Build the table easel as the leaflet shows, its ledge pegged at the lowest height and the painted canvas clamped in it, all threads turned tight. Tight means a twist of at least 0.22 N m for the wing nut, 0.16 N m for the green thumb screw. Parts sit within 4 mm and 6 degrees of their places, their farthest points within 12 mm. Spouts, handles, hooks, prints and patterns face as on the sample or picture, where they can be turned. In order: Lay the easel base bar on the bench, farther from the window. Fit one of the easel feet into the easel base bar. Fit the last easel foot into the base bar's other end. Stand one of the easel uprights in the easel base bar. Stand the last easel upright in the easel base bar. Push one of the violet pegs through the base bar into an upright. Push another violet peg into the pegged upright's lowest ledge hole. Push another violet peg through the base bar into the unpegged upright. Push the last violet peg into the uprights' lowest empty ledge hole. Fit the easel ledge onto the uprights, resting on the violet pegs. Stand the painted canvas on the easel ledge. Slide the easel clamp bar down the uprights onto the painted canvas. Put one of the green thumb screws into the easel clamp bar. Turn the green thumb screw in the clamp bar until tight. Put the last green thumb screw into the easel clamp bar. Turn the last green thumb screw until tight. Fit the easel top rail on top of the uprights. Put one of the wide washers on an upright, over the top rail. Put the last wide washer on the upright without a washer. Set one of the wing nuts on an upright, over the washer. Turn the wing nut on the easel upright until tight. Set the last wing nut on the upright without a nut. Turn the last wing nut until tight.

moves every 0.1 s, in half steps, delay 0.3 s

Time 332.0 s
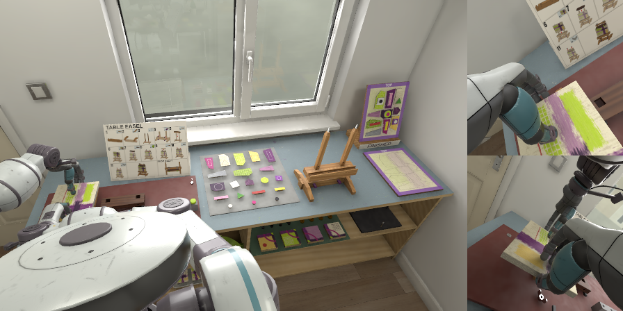C541 R328744420494593536484463592030t521532653i530583655m506583654e449702396 L320742467504597478516477404061t521483653i534402655m509401654e312669340

B501494498
Li499512499 B501493498
B500491498
B500491498
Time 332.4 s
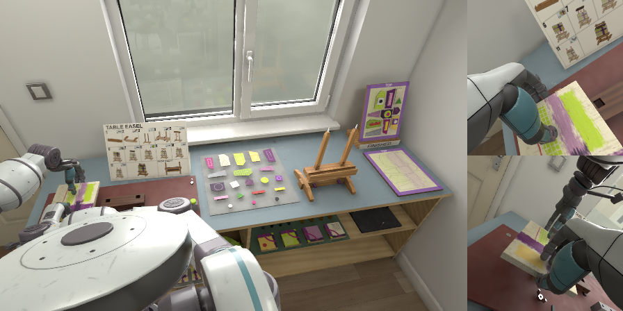C541 R329744420494593537484463592030t521532653i530583655m506583655e450702396 L321742468504597478516477404061t521483653i534402654m509402654e313669341

Rm500501500 Li499512499 B500490498
B500490498
B500489497
Rt502522494 B501489497
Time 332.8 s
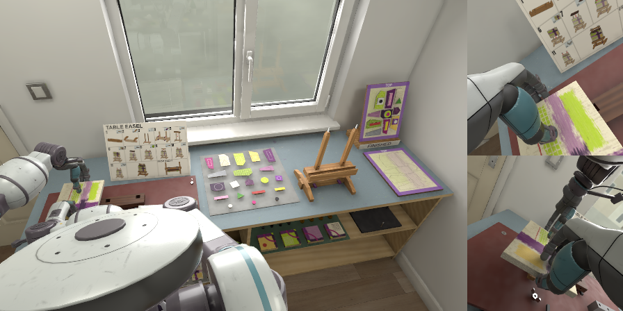C541 R333744422495593536484463592030t521532653i530583655m506583655e454702398 L325742470504597478516477404061t521483653i534402654m509402654e317669343

Lm499512498 B501489497
B500490497
Rm500499500 B500491498
B500492498
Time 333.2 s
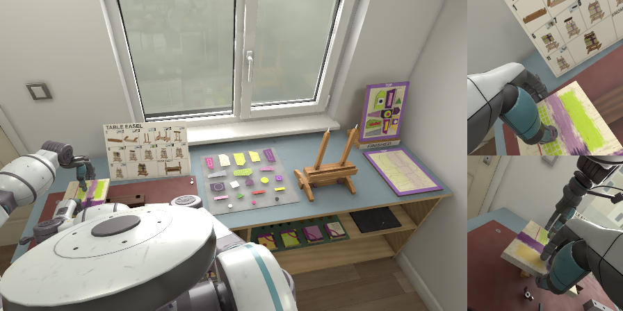C541 R338744425495593536485463592031t521532653i530583655m506584655e459702399 L331742473503597478515477404061t521483653i534402655m509402654e321669346

B500492498
B500494498
B500495499
hold
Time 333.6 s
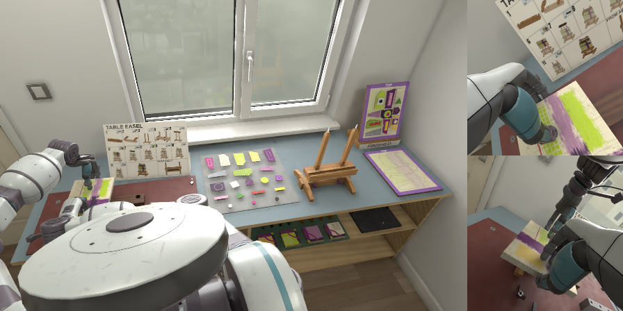C541 R343744427495593536486463592031t521532653i530583655m506584655e463702401 L336742475503597478514477404061t521483653i534402655m509402654e325669348

B500498500
hold
Lm500512498 B500498499
B500497499
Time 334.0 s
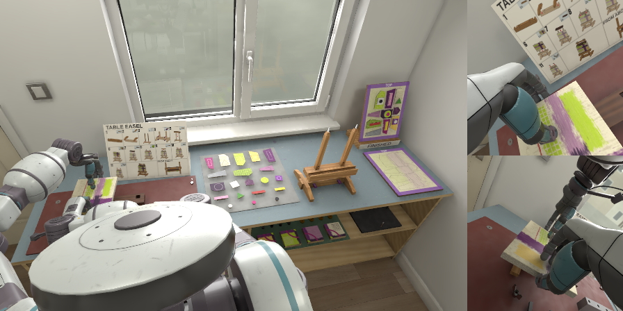C541 R345744428495593536486463592031t521532653i530583655m506584655e466702402 L338742476503597478514477404061t521483653i534402655m509402654e328669349

Li499511499 B501495499
B501493499
Rm500499499 B500492498
B500491497
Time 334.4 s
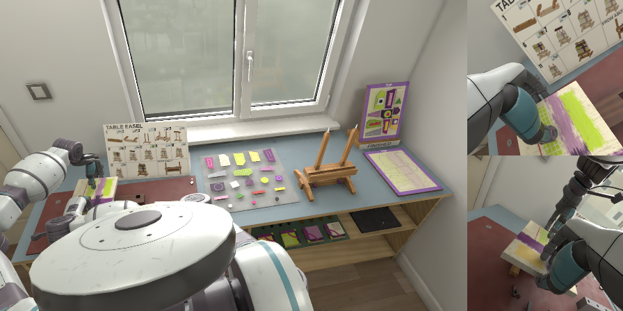C541 R346744429495593537486463592031t521532653i530583655m506584655e467702402 L339742476503597478514477404061t521483653i534402655m509402655e328669350

B500491497
B500490498
Rm500501501 B500489498
B501489497
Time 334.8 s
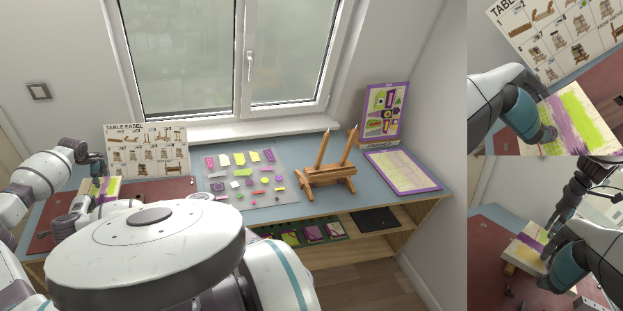C541 R350744431496593537487463592030t521532653i530583655m506583654e470702403 L344742479503597478513477403061t521483653i534402655m509401655e332669352

B501489497
B500490497
Li499512498 B500491498
B500492498
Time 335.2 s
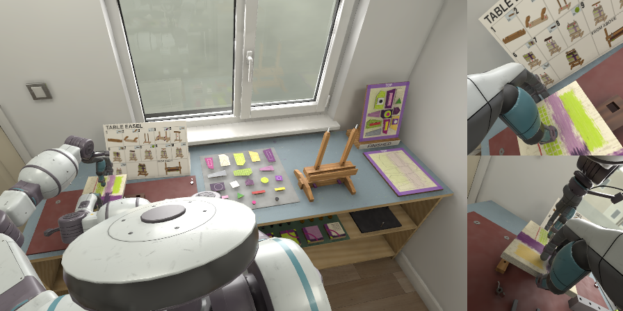C541 R356744433496593537487463592030t521532653i530583655m506583655e475702404 L349742481503597478512477403061t521483653i534402655m509401655e336669354

Rt501522495 B500492498
Lm500512497 B500493498
B501495499
Li499511499 B501497499
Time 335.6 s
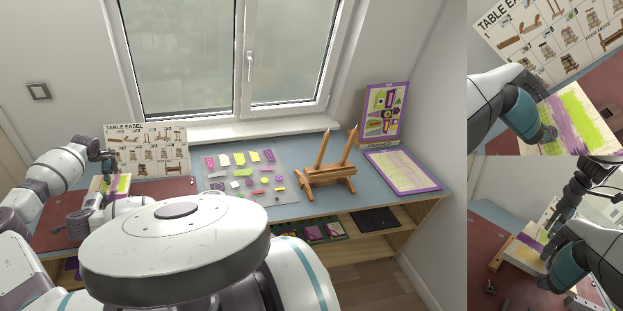C541 R360744435496593537488463592030t521532653i530583655m506583655e480702406 L354742483503597478512477403061t521483653i534402654m509402655e341669357

hold
Lm499511498 B500499500
Rt503522494 B500498500
B500497499
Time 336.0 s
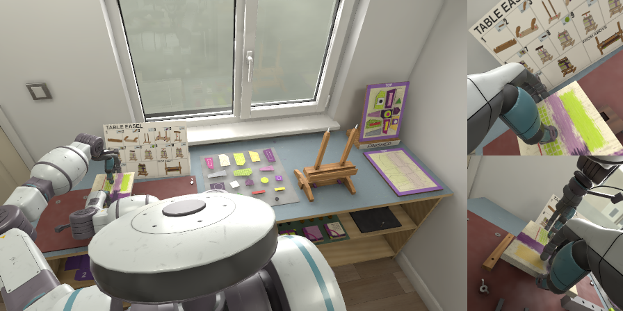C541 R363744437496593537488463592031t521532654i530583655m506583655e483702407 L357742485503597477511477403060t521483653i534402654m509402654e343669358

Lm500511498 B500495499
B500494499
Rt502522494 B500492498
Lm500510498 B500491498
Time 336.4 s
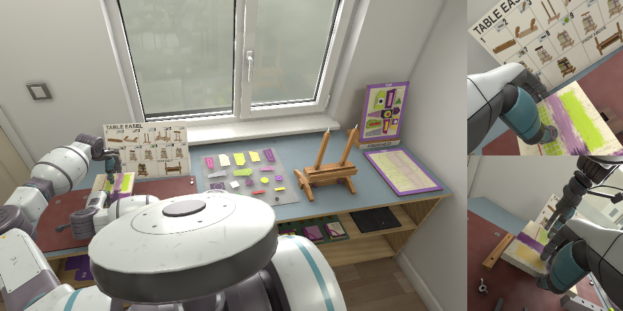C541 R363744437496593537489463592031t521532654i530583655m506583655e483702407 L358742485503597478511477403060t521483653i534402654m509402654e344669358

Li499510499 B500491498
B500490498
B500490497
Lm499511498 B500489497
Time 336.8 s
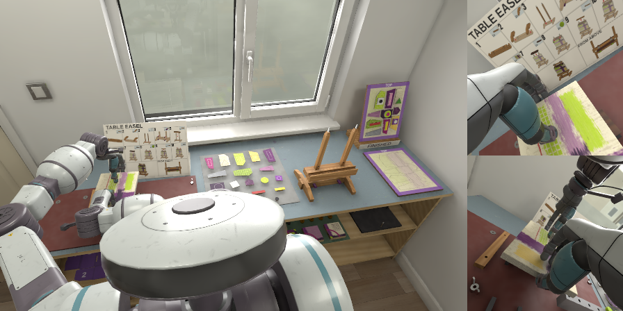C541 R367744438496593537489463592031t521532654i530583655m506584655e487702408 L362742486503597477511477403061t521483653i534402654m509402654e347669360

B501489497
B501489497
Li499511500 B500490497
Rm500499499 B500491498
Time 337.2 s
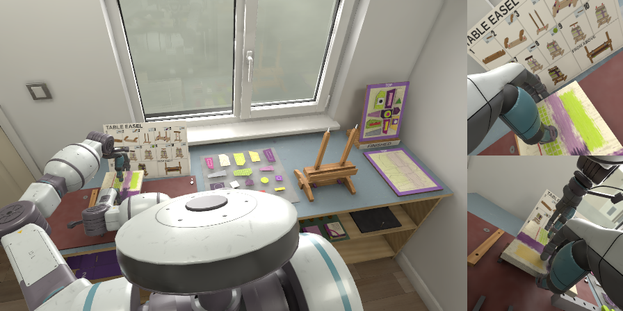C541 R373744441497593537490463592031t521532654i530583655m506584655e493702410 L369742489502597477510477403061t521483653i533402654m509402654e353669363

B500492498
Lm500511498 B500493499
Rm500501500 Li499511498 B500494499
Rt502521494m500501501 B500496499
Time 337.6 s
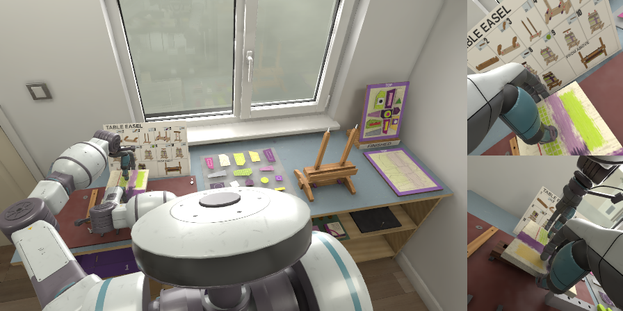C541 R378744443497593537490463593030t521533653i530583655m506583654e497702410 L373742491502597477509477403061t521483653i533401655m509401655e356669365

B500497499
hold
hold
B501498499
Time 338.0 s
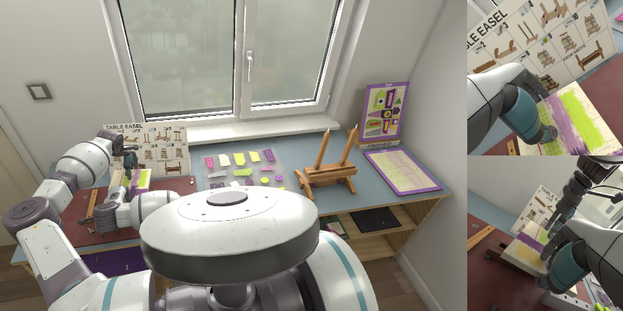C541 R381744444497593537491463593030t521533653i530583655m506583654e499702411 L376742492502597477509477403061t521483653i533401655m509401655e359669366

Li500512498 B501496499
B500495499
B500494498
Li499511499 B500492498
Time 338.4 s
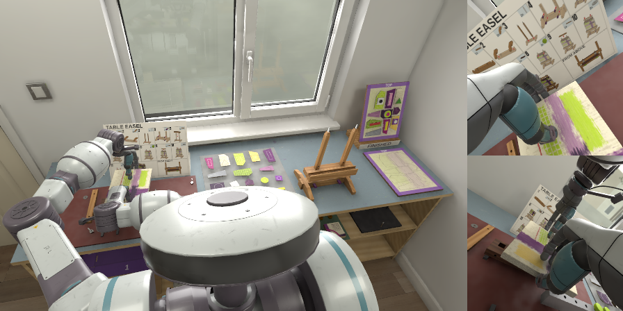C541 R381744444497593537491463592030t521532653i530583655m506583655e501702412 L377742493502597477509477403061t521483653i533402655m509401655e360669367

Rt502521495 Lm500512497 B500491498
B500490498
Li499512499 B500490497
B501489497
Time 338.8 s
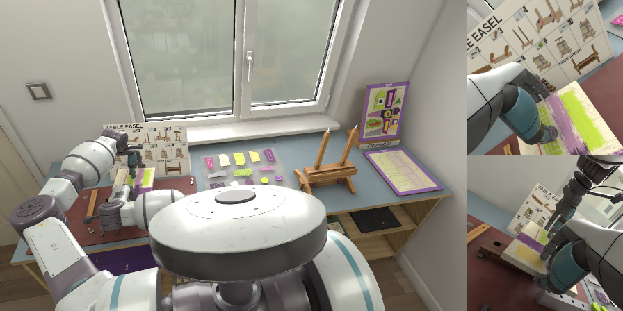C541 R385744446497593537491463593030t521532653i530583655m506583655e503702412 L380742494502597477509477403061t521483653i534402654m509401655e362669368

Lm499511498 B501489497
B500489497
B500490498
B500491498
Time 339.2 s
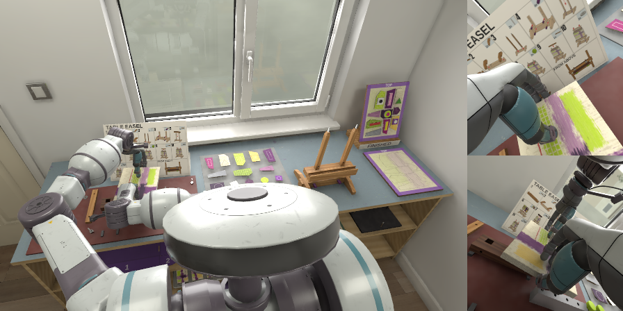C541 R391744448498593537492463593031t521532653i530583655m506583655e509702414 L387742496502597477508477403060t521483653i534402654m509402654e368669371

B500491498
Li499511499 B500492498
B501493498
B501495498
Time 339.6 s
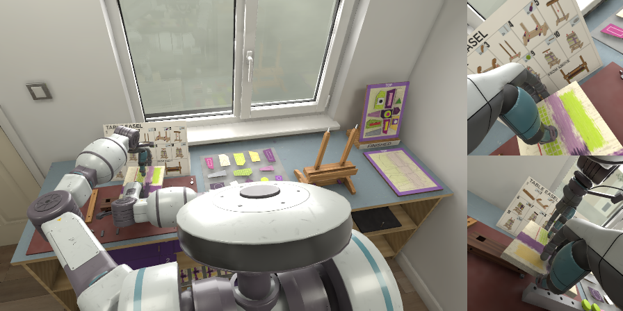C541 R395744450498593537493463593031t521532653i530583655m506583655e513702415 L392742498502597477507477403060t521483653i534402654m509402654e372669372

B500496499
hold
hold
Li498511499 B500499500
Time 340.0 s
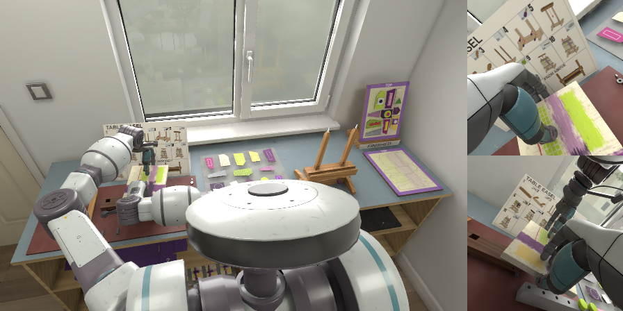C541 R399744452498593537493463593031t521532653i530583655m506583655e517702416 L396742500501597477507477403061t521483653i534402655m509402654e375669374

Rt503522494 B500497499
B500495499
Li499511499 B500494498
B501493498
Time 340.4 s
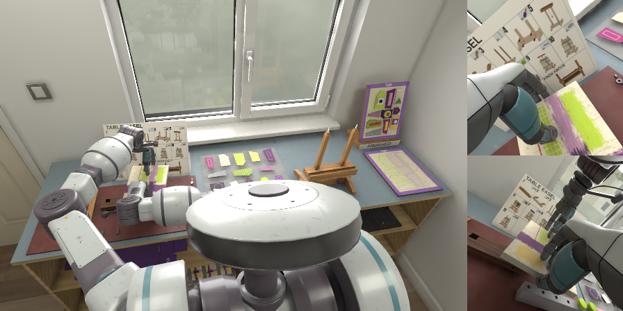C541 R399744451498593537493463593031t521532653i530583655m506583655e517702416 L396742499502597477507477403061t521483653i533402655m509402654e376669374

Li500511499 B501492498
Rt502522494 Lm500511498 B500491498
Lm500511499 B500490497
B500489497
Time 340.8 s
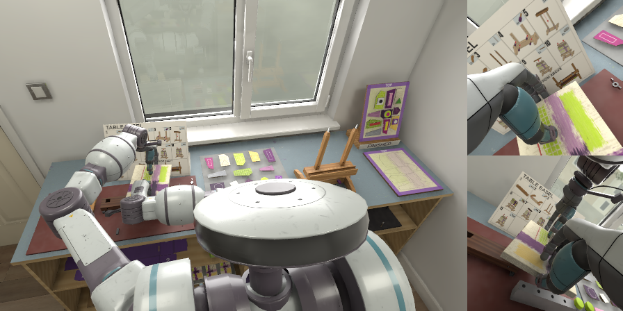C541 R402744453498593537494463593031t522532653i530583655m506583655e520702416 L400742501501597477506477403061t521483653i533402655m509402654e378669375

B500489497
Rt501522494 Lm500511498 B500489498
Rm500500499 B501490498
B501490498
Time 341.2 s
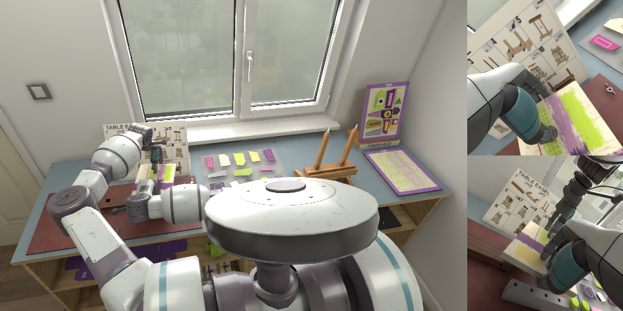C541 R408744455498593537494463593031t522532653i530583655m506583655e525702417 L405742503501597477505477403061t521483653i534402655m509401655e383669378

B500491497
B500492498
Rt502522495m500500501 Lm499511497 B500493498
B500494499
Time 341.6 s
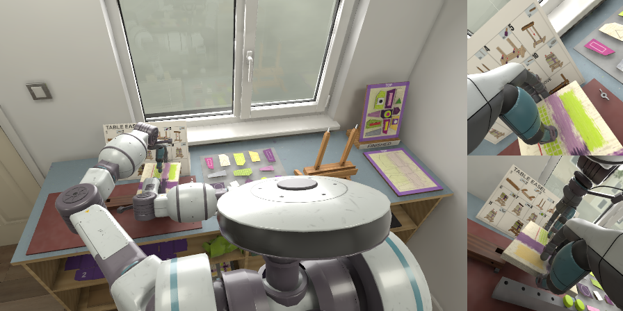C541 R413744457499593537495463593030t521532653i530583655m506583654e530702419 L411742505501597477505477403061t521483653i534402655m509401655e387669380

B500496499
Lm500511498
Li499512499 B500499499
hold
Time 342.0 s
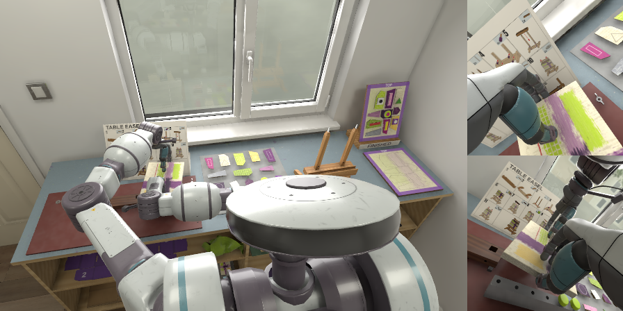C541 R416744458499593537495463593031t521532654i530583655m506584655e534702419 L415742506501597477504477403061t521483653i534402655m509401654e391669381

B500497500
B500496499
B500494499
B501493498
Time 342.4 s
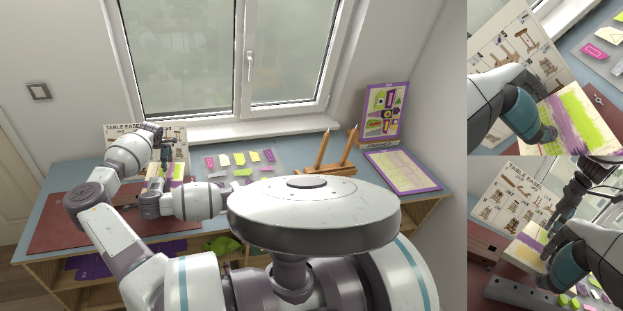C541 R417744458499593537495463593031t521532654i530583655m506583655e535702419 L415742506501597477504477403061t521483653i534402655m509401654e392669382

Rt502521494 B501492498
Lm499512497 B500491498
B500490498
B500489497
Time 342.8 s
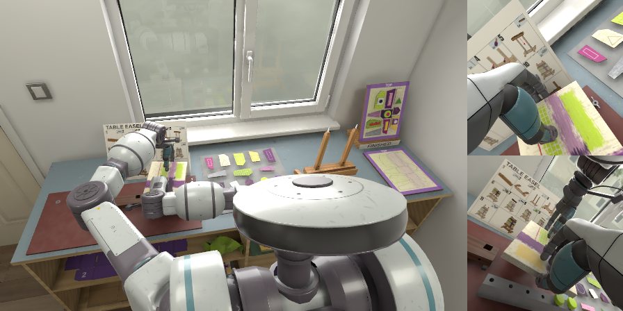C541 R420744459499593537496463593031t521532654i530583655m506583655e537702420 L418742508501597477504477403061t521483653i534402655m509401654e394669382

Li499512498 B500489497
Lm500511498 B500489497
B501490497
B501490497
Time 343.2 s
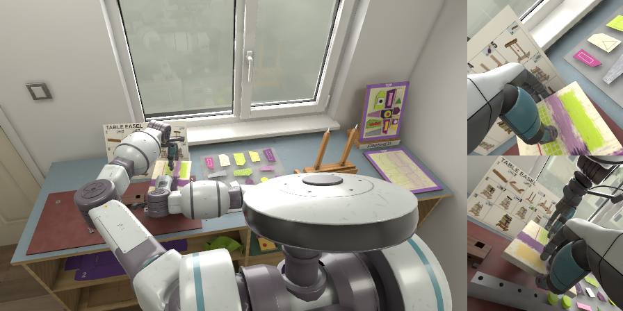C541 R425744461499593537497463593031t521532653i530583655m506583655e542702421 L424742509501597477503477403060t521483653i534402655m509402654e399669384

B500490498
Li499511499 B500491498
B500493498
B500494498
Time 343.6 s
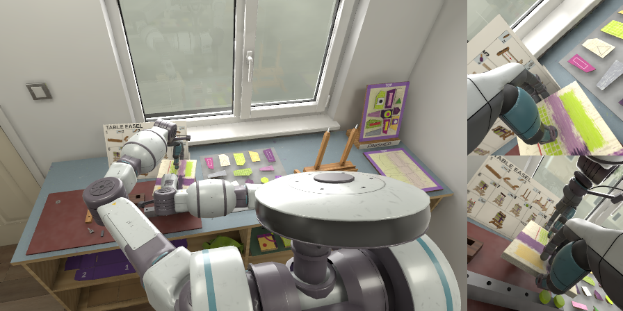C541 R431744463500593537497463593031t521532653i530583655m506583655e547702422 L430742511500597477502477403060t521483653i534402654m509402654e404669387

Rm500500499 Lm499511499 B500495499
Rt503522494 B500497500
hold
Lm500511498 B500499500
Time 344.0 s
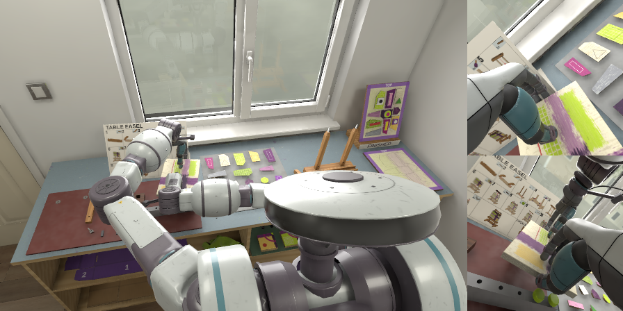C541 R435744464500593537498463593031t521532653i530583655m506583655e551702423 L434742513500597477502477403061t521483653i534402654m509402654e408669388

Rm500500501 Li499511499 B500498499
B500497499
B501495499
Rt502522495 B501494498
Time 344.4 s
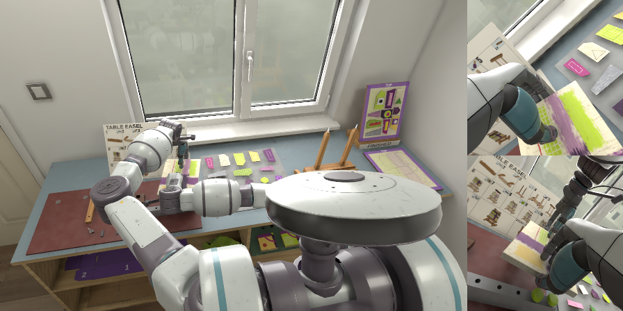C541 R435744464500593537498463593030t522532653i530583655m506583654e552702423 L435742513500597477502477403061t521483653i534402655m509401655e408669388

B500492498
Lm500512497 B500491498
Rt501522495 B500490498
B500490497
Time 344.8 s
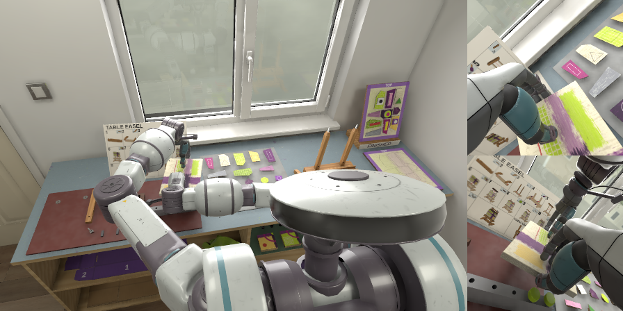C541 R438744466500593537498463593030t522532653i530583655m506583655e554702423 L438742514500597477501477403061t521483653i534402655m509401655e410669389

Rt501522494 B500490497
B501490497
B501489498
B500489498
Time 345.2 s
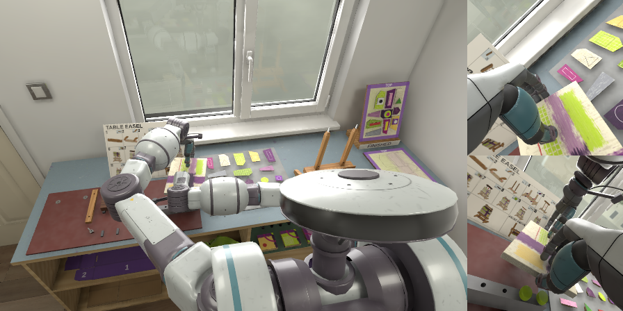C541 R444744467500593537499463593031t521532654i530583655m506583655e560702424 L444742515500597477500477403061t521483653i534402655m509402654e416669391

Rt502521494 B500490498
B500491497
B500492498
B500493498
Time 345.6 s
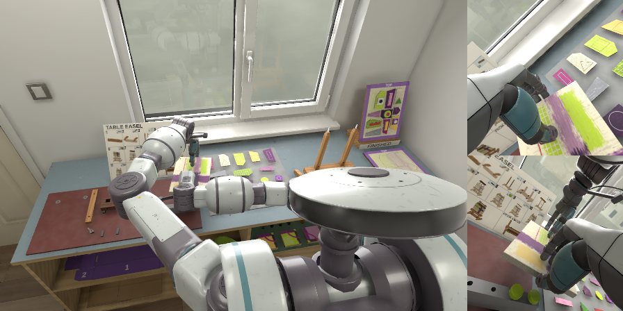C541 R449744469500593537499463593030t521532654i530583655m506583655e564702425 L449742517500597477500477403061t521483653i534402655m509402654e420669393

B501495499
B501496499
hold
Rm500500499
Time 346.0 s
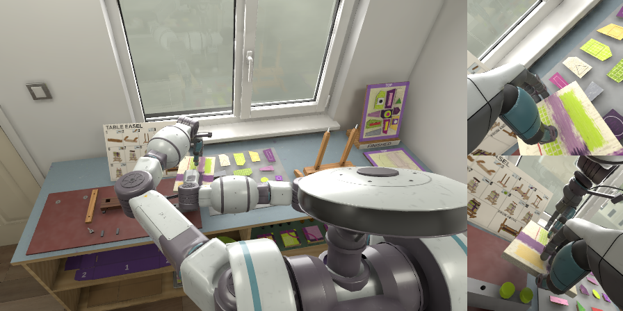C541 R453744470501593537500463593031t521532653i530583655m506583655e568702425 L454742518500597477499477403061t521483653i534402655m509402654e424669394

B499499500
B500497499
B500495499
Rm500500501 Li499512498 B500493498
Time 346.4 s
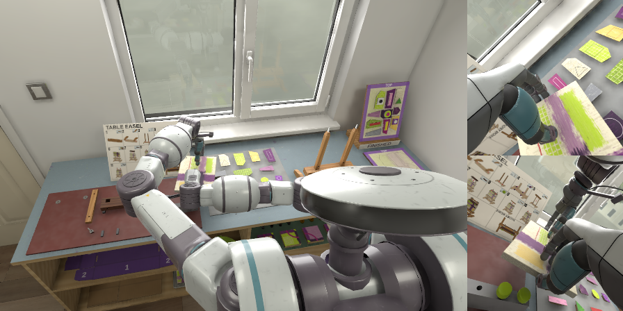C541 R454744470501593537500463593030t521532653i530583655m506583654e569702426 L454742519500597477499477403061t521483653i534402655m509402654e425669395

B500492498
B500491497
Li499511499m499511498 B501489497
B501487497
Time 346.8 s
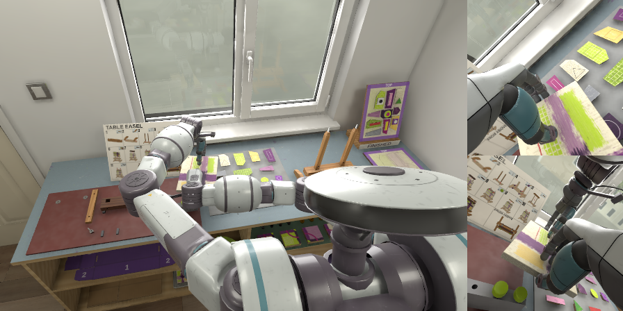C541 R457744471501593537501463593031t521532653i530583655m506583654e571702426 L457742519500597477499477403060t521483653i534402654m509402654e427669396

B501486497
Rt503521495 Lm500510498 B500485497
B500485496
Li500511499 B500484496
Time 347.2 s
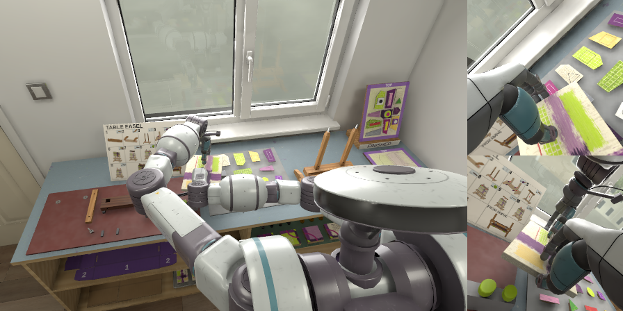C541 R464744473501593537501463593031t521532653i530583655m506583655e578702427 L465742522499597477498477403060t521483653i533402654m509402654e433669398

B500483495
B501482496
Rt502522495 B501482496
Li499511499 B501482496
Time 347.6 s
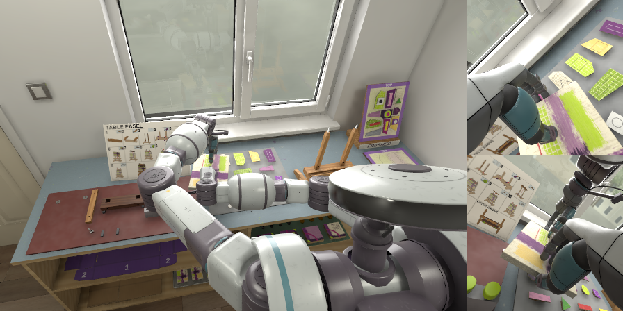C541 R471744475502593537502463593031t522532653i530583655m506583655e584702428 L473742523499597477497477403061t521483653i534402654m509402654e439669400

B500482495
Rt501522494 B500483495
B500483496
B501484496
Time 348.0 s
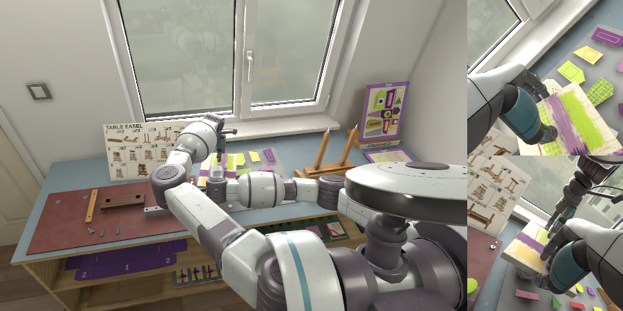C541 R481744478502593537503463593031t522532654i530583655m506583655e593702429 L483742526499597477496477403061t521483653i534402654m509401654e448669403

B501484496
B501485496
Li498511499 B500486497
Lm499511498 B500488497
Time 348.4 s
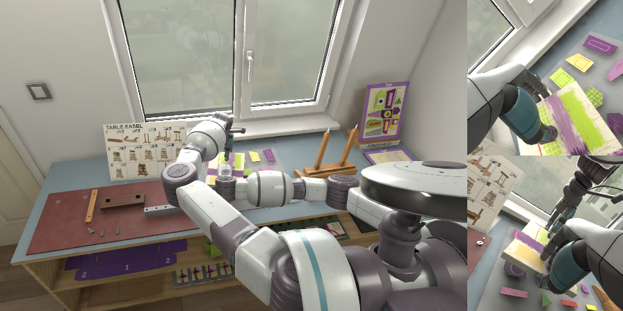C541 R490744480502593537505463593031t521532654i530583655m506583655e602702430 L492742528499597477494477403061t521483653i534402655m509401654e456669406

B500489497
Rm500500499 Li499512499 B500491498
B500493498
Lm500511498 B500494498
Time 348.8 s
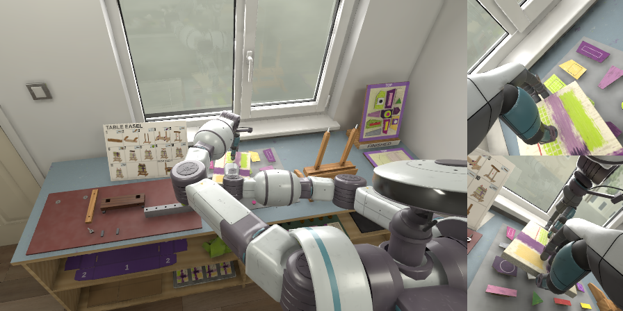C541 R497744482503593537506463593030t521532654i530583655m506583655e609702430 L500742530498597477494477403061t521483653i533401655m509401654e463669408

B500495499
hold
Rm500500501 Li500512499
Rt502521494 Lm500511498
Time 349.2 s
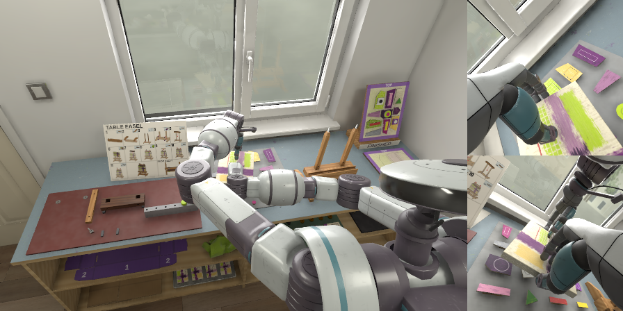C541 R501744483503593537506463593030t521532653i530583655m506583654e613702431 L505742531498597477493477403061t521483653i533402655m509401654e467669409

hold
hold
hold
R523498508507498496500 L512494487503496497500
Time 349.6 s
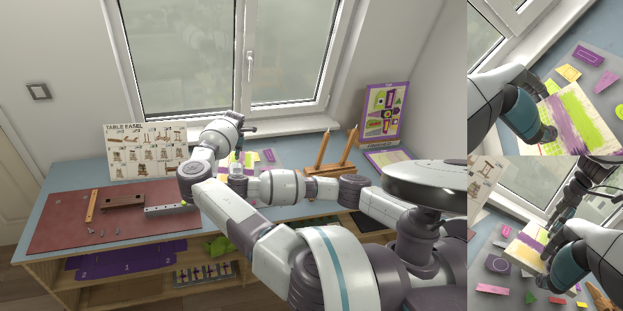C541 R501744483503593537506463593030t521532653i530583655m506583655e613702431 L504742531498597477493477403061t521483653i534402655m509401654e467669409

R543500503514494493500 L524486481508492494500
R568502500521488491500e575498522 L537476477515486492500
R585502498525486490500e593492525 L550468474520484489500
R596500499526484488500e601488525 L558464470522484487500
